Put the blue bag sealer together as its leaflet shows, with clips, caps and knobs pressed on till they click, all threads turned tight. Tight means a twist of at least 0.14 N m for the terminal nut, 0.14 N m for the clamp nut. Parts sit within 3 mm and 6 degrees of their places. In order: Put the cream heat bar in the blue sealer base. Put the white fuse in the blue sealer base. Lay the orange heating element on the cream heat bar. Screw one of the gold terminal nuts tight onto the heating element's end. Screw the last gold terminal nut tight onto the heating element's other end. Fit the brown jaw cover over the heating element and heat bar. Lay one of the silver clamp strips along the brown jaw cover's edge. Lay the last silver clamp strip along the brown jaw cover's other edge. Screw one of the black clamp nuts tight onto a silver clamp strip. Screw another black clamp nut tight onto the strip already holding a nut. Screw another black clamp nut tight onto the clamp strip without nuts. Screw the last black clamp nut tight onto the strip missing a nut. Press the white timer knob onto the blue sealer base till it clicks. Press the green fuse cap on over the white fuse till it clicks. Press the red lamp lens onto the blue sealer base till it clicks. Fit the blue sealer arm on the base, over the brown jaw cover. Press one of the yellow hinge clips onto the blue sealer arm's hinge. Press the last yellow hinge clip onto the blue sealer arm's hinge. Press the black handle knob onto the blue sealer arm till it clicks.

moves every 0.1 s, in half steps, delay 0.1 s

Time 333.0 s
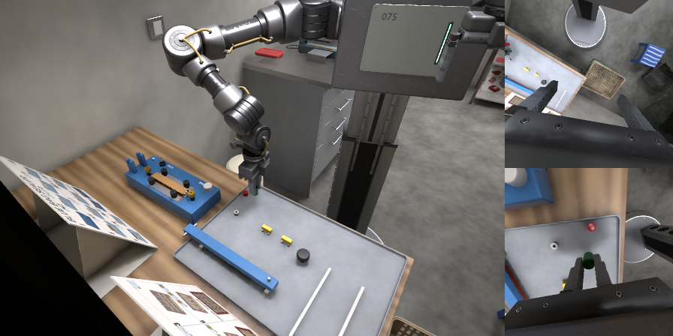C540 R494662417500600500551500586020e451559445 L613565393500600500596500471110e671481369

R370468557e476470647
R370470557e488476636
R368474558e498484624
R368476558e505490607
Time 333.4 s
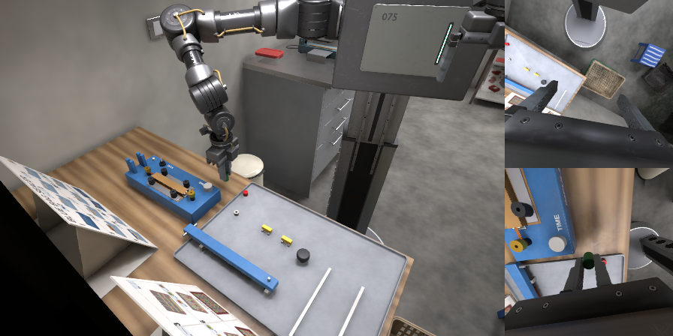C540 R470656427500600500551500586020e446553473 L613565393500600500596500471110e671481369

R368476558e509492592
R368476558
R368480558
R368482558
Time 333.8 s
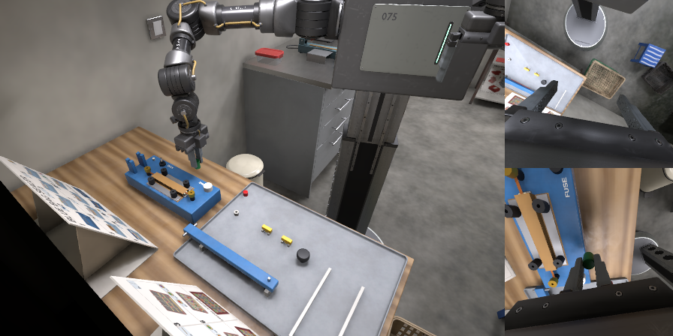C540 R445651438501600500551500586020e447551491 L613565393500600500596500471110e671481369

R372488556
R379494553
R400504542
R428512530
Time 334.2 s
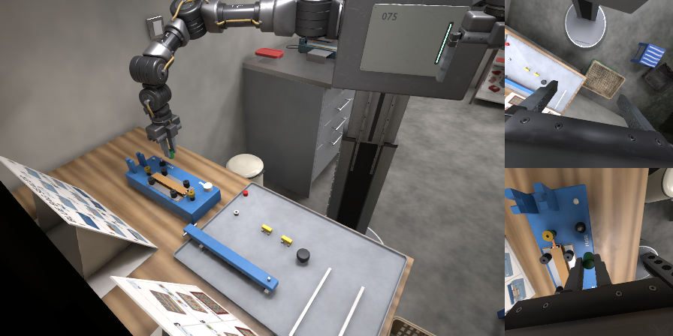C540 R421649449501600500551500586020e448551495 L613565393500600500596500471110e671481369

R463518515
R485518505
R499512498
R502506499
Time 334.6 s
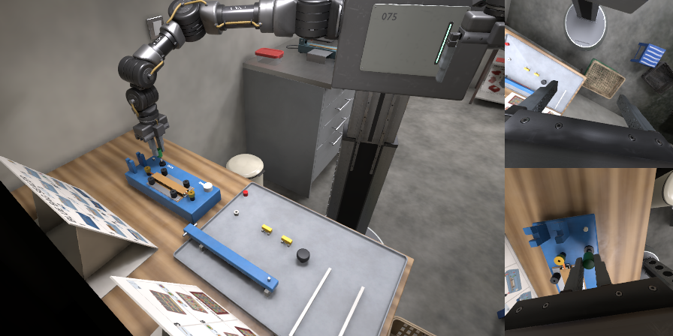C540 R411651454500600500551500586020e448551492 L613565393500600500596500471110e671481369

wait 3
R500500500
hold
hold
R502512499
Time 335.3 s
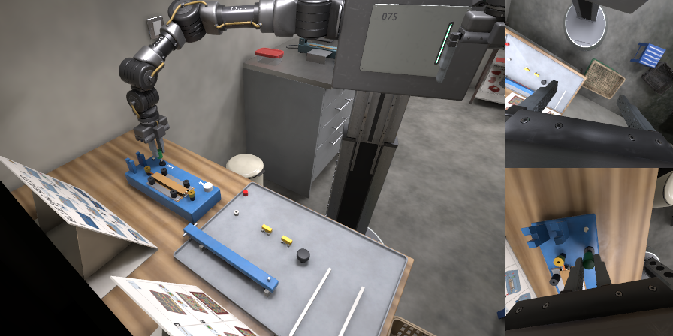C540 R411652453500600500551500586020e447552492 L613565393500600500596500471110e671481369

R504524500
R504522500
hold
hold
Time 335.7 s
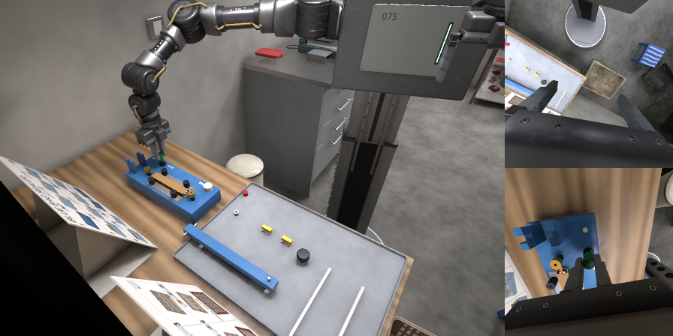C540 R412656453500600500551500586020e447552491 L613565393500600500596500471110e671481369

hold
hold
hold
R500502500
hold
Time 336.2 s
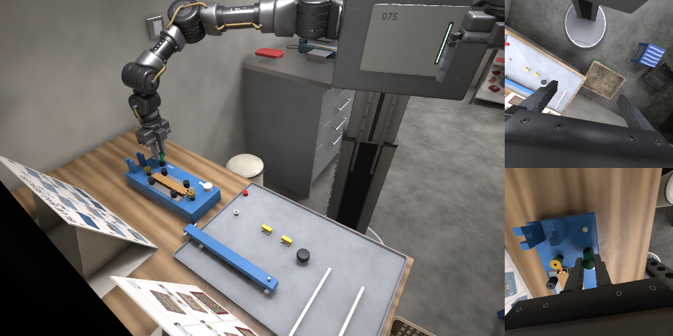C540 R412656453500600500551500586020e447552491 L613565393500600500596500471110e671481369

R500506500
R500508500
R500512500
R500512500
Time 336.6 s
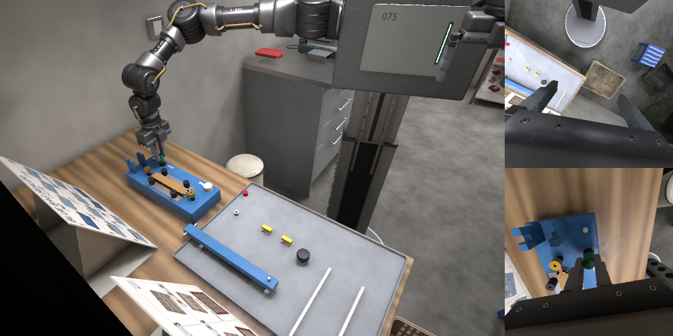C540 R412657453500600500551500586020e447552490 L613565393500600500596500471110e671481369

R500512500
hold
hold
hold
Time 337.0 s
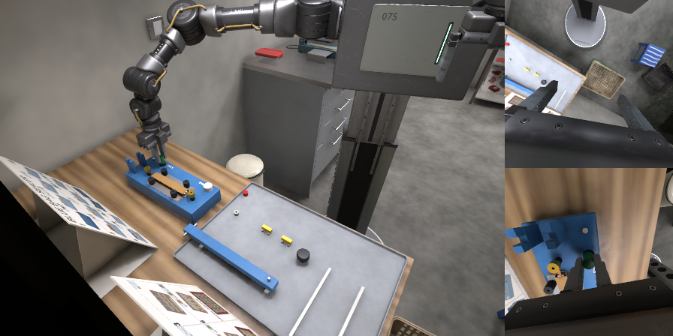C540 R412659453500600500551500586020e447553489 L613565393500600500596500471110e671481369

hold
R500502500
R500506500
R500510500
R500512500
R500516500
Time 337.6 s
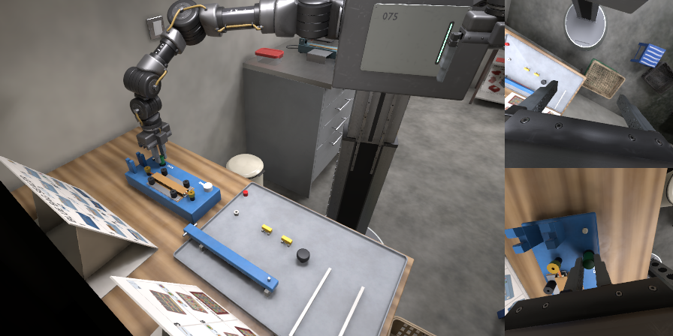C540 R412659453500600500551500586020e447553489 L613565393500600500596500471110e671481369

R500516500
R500518500
R500516500499500498500
R500512500
